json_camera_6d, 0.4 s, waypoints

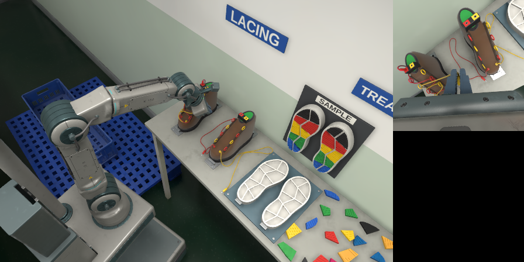R 44 -82 1086, 42 26 87, 24 89 -38, 6. Camera 1034, 0 -61 -79
{"arm": {"position": [0.044, -0.082, 1.086], "rotation": [0.877, -0.369, -0.308, 0.242, 0.892, -0.381], "gripper": 0.006}}

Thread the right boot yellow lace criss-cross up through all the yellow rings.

{"arm": {"position": [0.095, -0.138, 1.092], "rotation": [0.856, -0.165, -0.490, 0.076, 0.977, -0.198], "gripper": 0.000}}
